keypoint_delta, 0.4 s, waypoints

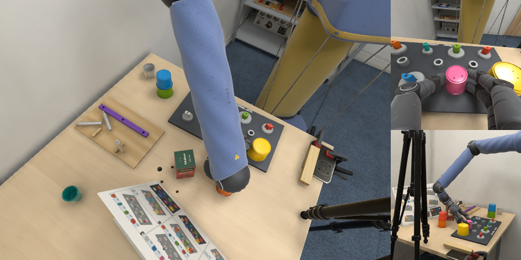R 208 731 387, 40 59 70, 87 -1 -49, 40, tips 0 -32 176, 15 31 178, -15 31 178. Base. Camera 783, 6 87 49, 100 -7 0

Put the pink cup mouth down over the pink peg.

R500506500513502493487502507t500508498i500492498m500492498 B500500500
